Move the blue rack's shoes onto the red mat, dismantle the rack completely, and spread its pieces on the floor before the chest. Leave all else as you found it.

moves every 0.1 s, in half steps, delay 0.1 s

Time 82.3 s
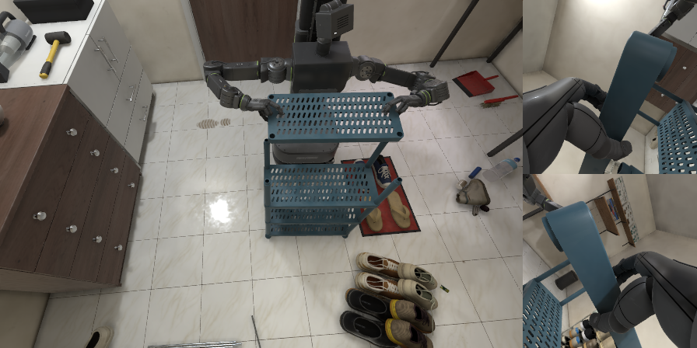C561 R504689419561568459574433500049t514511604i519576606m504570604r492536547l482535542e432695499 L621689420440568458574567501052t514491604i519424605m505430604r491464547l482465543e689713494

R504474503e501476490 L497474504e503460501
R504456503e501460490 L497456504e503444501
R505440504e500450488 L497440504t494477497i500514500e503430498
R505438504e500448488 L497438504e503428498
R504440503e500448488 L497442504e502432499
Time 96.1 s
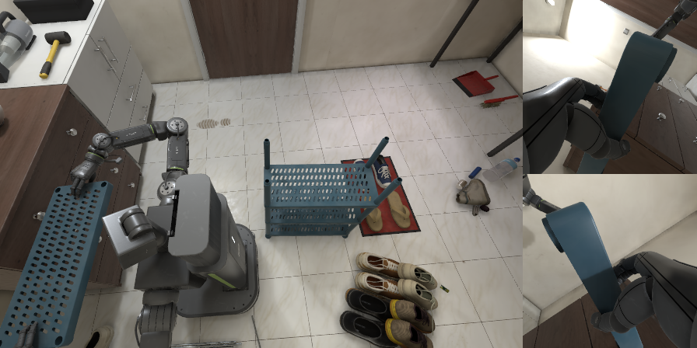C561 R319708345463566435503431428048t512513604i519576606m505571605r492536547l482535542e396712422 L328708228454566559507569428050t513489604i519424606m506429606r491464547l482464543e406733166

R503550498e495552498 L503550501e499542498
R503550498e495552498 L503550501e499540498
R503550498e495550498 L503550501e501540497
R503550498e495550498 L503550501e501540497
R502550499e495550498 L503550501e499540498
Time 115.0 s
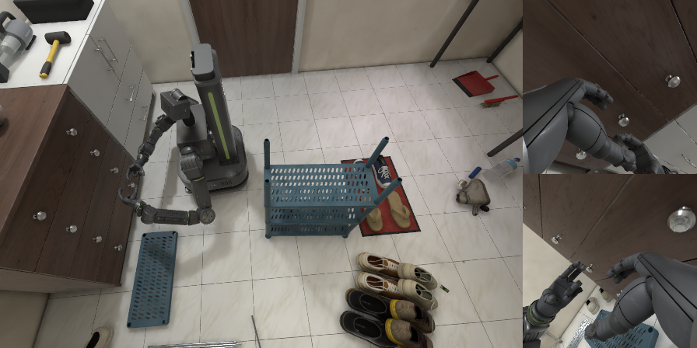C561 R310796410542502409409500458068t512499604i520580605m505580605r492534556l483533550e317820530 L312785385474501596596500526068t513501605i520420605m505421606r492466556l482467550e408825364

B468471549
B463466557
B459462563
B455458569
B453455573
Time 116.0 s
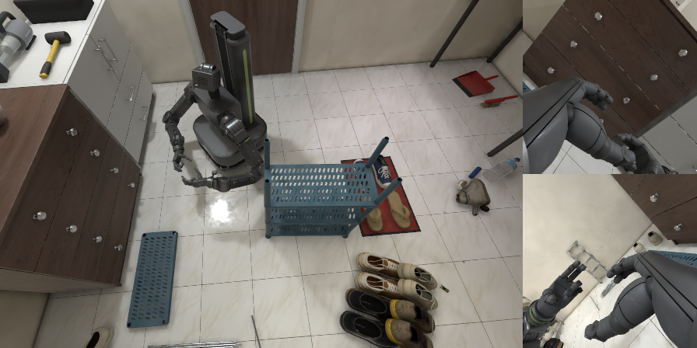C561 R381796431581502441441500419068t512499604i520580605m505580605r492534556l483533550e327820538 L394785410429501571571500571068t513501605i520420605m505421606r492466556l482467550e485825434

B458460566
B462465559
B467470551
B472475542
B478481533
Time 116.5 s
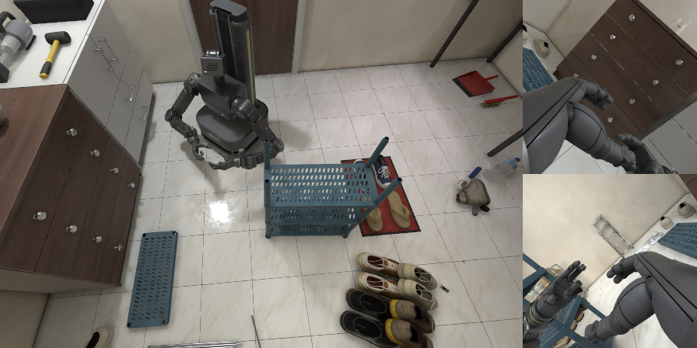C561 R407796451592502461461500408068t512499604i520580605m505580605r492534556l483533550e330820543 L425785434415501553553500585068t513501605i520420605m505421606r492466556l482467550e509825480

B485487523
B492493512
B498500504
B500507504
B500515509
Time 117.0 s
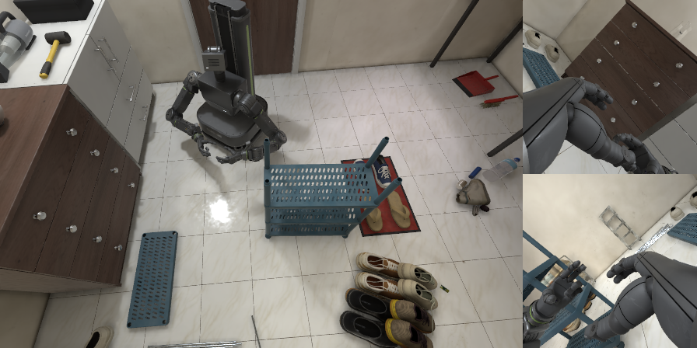C561 R413796457594502467467500406068t512499604i520580605m505580605r492534556l483533550e331820545 L432785441412502548548500588068t513501605i520420605m505421606r492466556l482467550e514825495

B500524514
B500531519
B499538524
B499545528
B499551532
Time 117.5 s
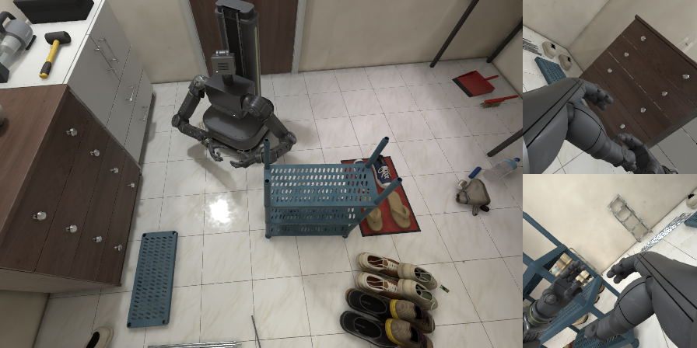C561 R435796447596502474474500404068t512499604i520580605m505580605r492534556l483533550e345820531 L455785433409502542542500591068t513501605i520420605m505421606r492466556l482467550e530825493

B499556535
B498560538
B498564540
B498567542
B497569543
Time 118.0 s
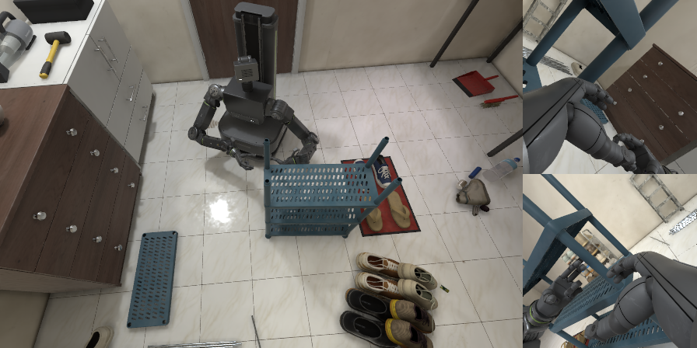C561 R475796434599502486486500401068t512499604i520580605m505580605r492534556l483533550e378820504 L497785422405502530530500595068t513501605i520420605m505421606r492466556l482467550e567825491

B497569543
B498569543
B498569543
B497567542
B497564541
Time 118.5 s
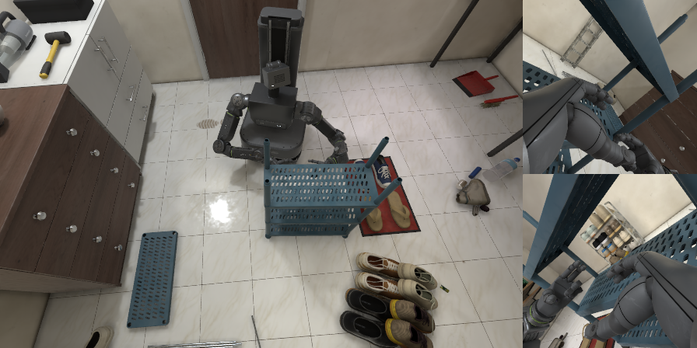C561 R530796424600502503503500400068t512499604i520580605m505580605r492534556l483533550e423820477 L554785416401501513513500599068t513501605i520420605m505421606r492466556l482467550e611825496

B498561538
B499556535
B499551532
B499545528
B499538524
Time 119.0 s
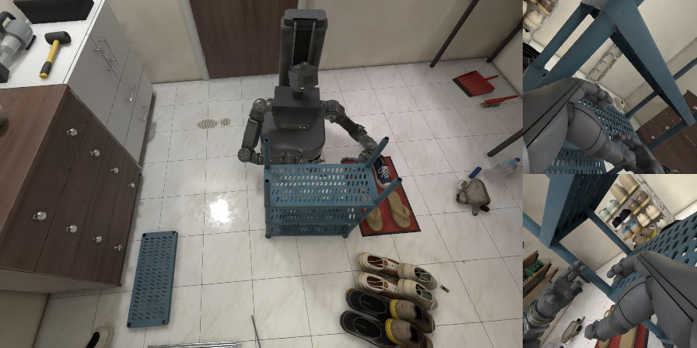C561 R578796423599502517517500401068t512499604i520580605m505580605r492534556l483533550e464820461 L602785419400501499499500600068t513501605i520420605m505421606r492466556l482467550e648825506

B499531520
B500524515
B500516510
B500508505
hold
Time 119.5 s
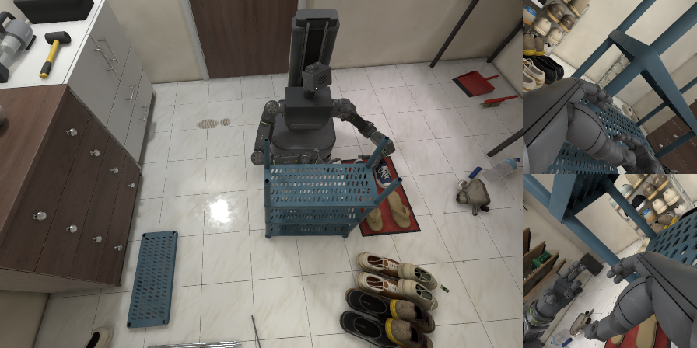C561 R602796426597502524524500403068t512499604i520580605m505580605r492534556l483533550e484820455 L626785423400501492492500600068t513501605i520420605m505421606r492466556l482467550e665825513

hold
hold
hold
R506496467499510503500t500504500i500496500m500496500 L500490475493488499500t500498500i500503500m500502500
R513494433498520508500t500505500i500495500m500495500 L501478449488476500500t500492500i500505500m500504500
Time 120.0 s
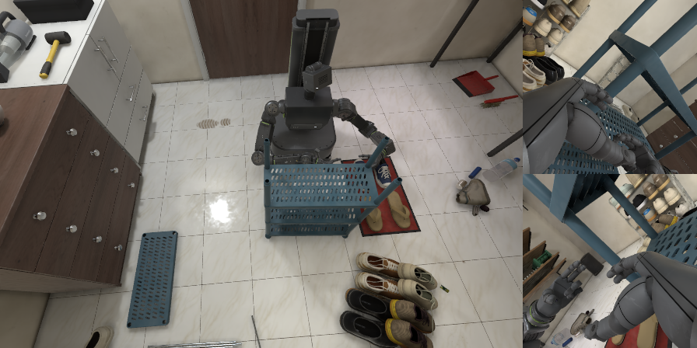C561 R602796425597502524524500403068t512499604i520580605m505580605r492534556l483533550e485820455 L626785423400501492492500600068t513501605i520420605m505421606r492466556l482467550e666825513

R517494408498526508500t500505500i500495500m500495500 L505462426487468501500t500491500i500505500
R520494401498524505500t500505500i500495500m500495500 L509446417489468501500t500497500i500505500m500504500
R528498402501522497500t500501500i500499500m500499500e558494486 L509428422497476502500t500497500i500505500m500505500
R537500410501516490500t500508500i500496500m500496500r500500499l500500499 L504418434506486503500
R548500439501512490500t500502500i500498500m500498500r499500500l500499500 L482436451511494503500t500494500m500502499r500500499
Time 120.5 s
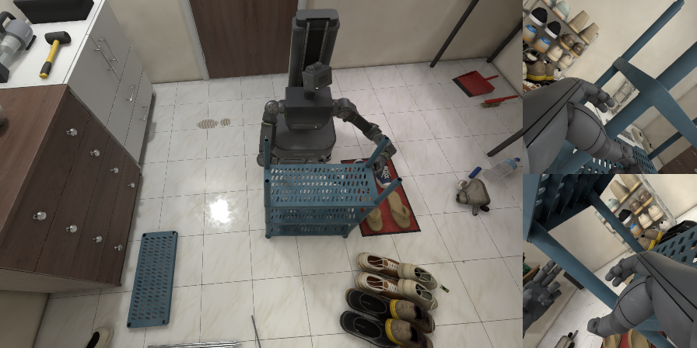C561 R607796406600504508508500400056t512505604i520573605m505574605r492534556l483533550e494818451 L628775407403500474474506596054t513494605i520428605m505427606r492466556l482467550e669820504

R559500469501506493500t500507500i500496500m500496500r500500499 L458462466510498501500t500500499m500502500
R564500492t500499500i500499500m500499500r500500501l500500501 L439484477507500501500t500496500i500503500m500504499
R563500501t500499500 L435492482t500501500i500501500m501501500
R545498502 L452496488
R524498502 Li500499500
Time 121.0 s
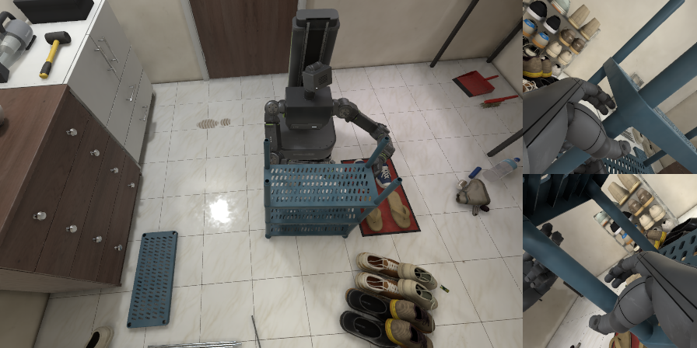C561 R619796400600500505505500400049t512509604i520570605m505571605r492534556l482533550e509819451 L618769400404501473473500596047t513491605i520431605m505431605r492466555l482467550e675809495

Lm500499500r500500501
Rr500500499
L498498501
hold
Rt500505500i500495500m500495500 Lr499500500
hold
Rt500505500i500495500m500495500
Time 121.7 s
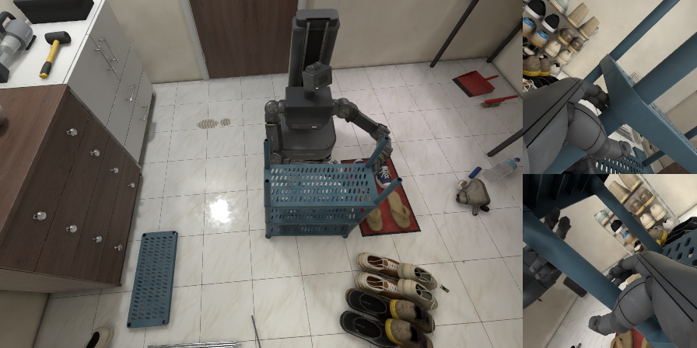C561 R621796400600500505505500400050t512508604i520570605m505571605r492534555l482533550e512819451 L616769399404501473473500596049t513491605i520430605m505429605r492466556l482467550e675809493

Rt500504500i500495500m500495500
Rt500504500i500495500m500495500 Lr500499500
Rt500504500i500495500m500495500
Rt500504500i500495500m500495500
Rt500504500i500495500m500495500
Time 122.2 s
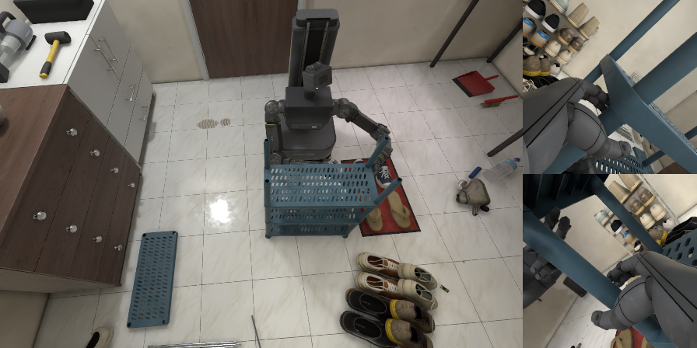C561 R621796400600500505505500400033t513515604i520561605m505562605r492534555l482533550e512819451 L616769399404501473473500596049t513491605i520430605m505429605r491466555l482467550e675809493

Rt500504500i500495500m500495500
Rt500504500i500495500m500495500
Rt500504500i500495500m500495500
Rt500505500i500495500m500495500
Rt500505500i500495500m500495500 Lr501500500
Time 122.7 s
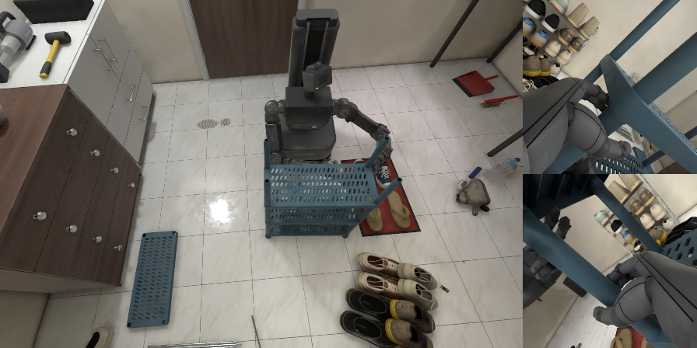C561 R621796400600500505505500400021t513521605i520554605m505554605r492534555l482533550e512819451 L616769399404501473473500596049t513491605i520430605m505429605r491466555l482467550e675809493

Rt500505500i500495500m500495500
Rt500505500i500499500m500495500
Rt500500499m500495500 Lr500501500
Rt500508498i499494498m500497498l500500499
Rt502522491i498486495m500491494r500500498l500500498
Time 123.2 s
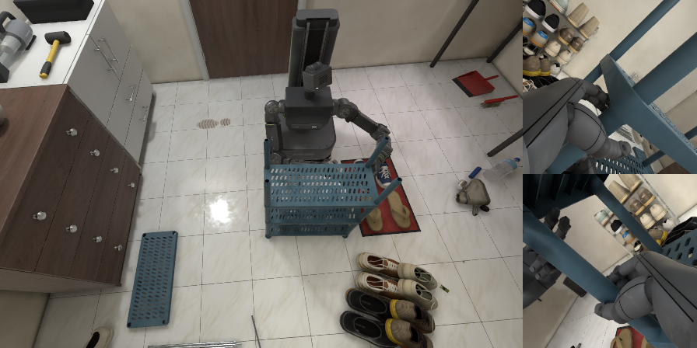C561 R621796400600500505505500400012t513525605i520551606m505548606r492534555l482533550e512819451 L616769399404501473473500596049t513491605i520430605m505429605r492466555l482467550e675809493

Rt504534484i497481492m499486491
Rt505535481i496481491m499484490r500500497l501500498
Rt504533482m498486491l501500498 L498490501
Rt504533482m499487492r500500498 L498478501
Ri493484493m499488493r500500498l500500498 L498466501
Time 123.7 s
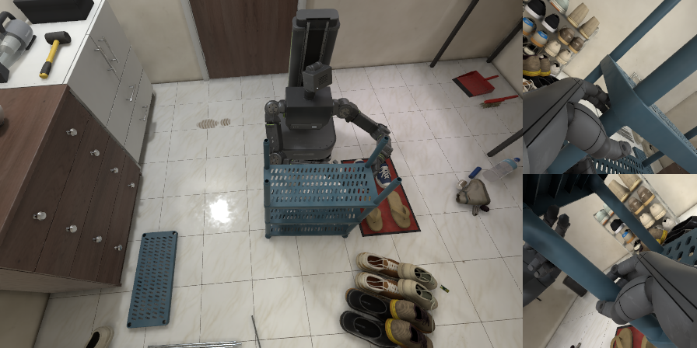C561 R621796400600501505505500400005t514529603i523547604m505545603r492534552l483533547e512819451 L616768399404500473473500596049t513491605i520430605m505429605r492467555l482467550e675809493

Rl500500498 L498460501
Rr500500498 L499462503
Ri492482492r500501498l500501498 Li503499500
Li505499500
L500494500i503499500
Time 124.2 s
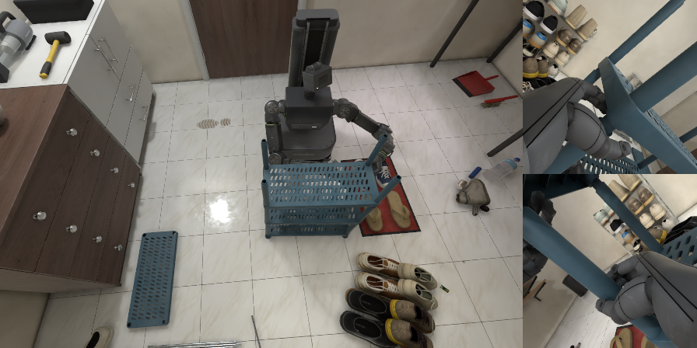C561 R621796400600501505505501400004t515530603i524548605m507545604r492534549l482533545e512819451 L616762399404500473473499596049t513491605i518430605m505429605r492467555l482467550e676805491

Rt504531483i495481491r500501498l500501499 Li503499500
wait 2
Li501500500
Rt503524489i496486494m498491495l500500499 Lt500503500i500497500m500498500
Rt501509497i499495498m499497498l500500499 L499504503
Rt500499500i501500500m500501500l500500501 L499512503i500496500m500498500
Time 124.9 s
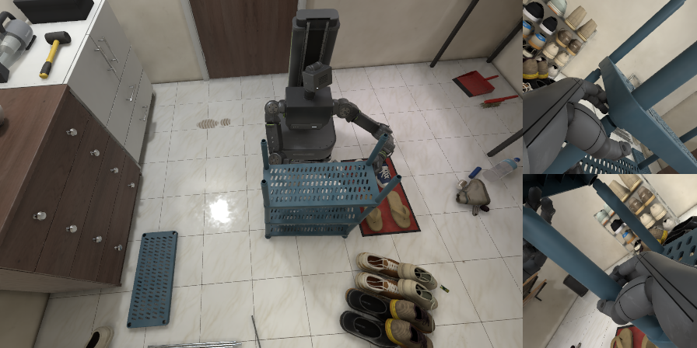C561 R621796400600501505505500400004t513530603i519548605m507545604r492536547l482535543e512819451 L616762399404500473473500596052t513493605i521428605m505429605r492467555l482467550e676805490

Rt500499500i501501500m500501500l500500501 L498518501
Rt500499500i500501500m500502500 L498520501
Rt500499500i500502500 L498520501
Rt500495500i500506500m501507500r500500501l500500501 L499520503
Rt500487501i500513500m500517500r500499503 L504518503i500501500
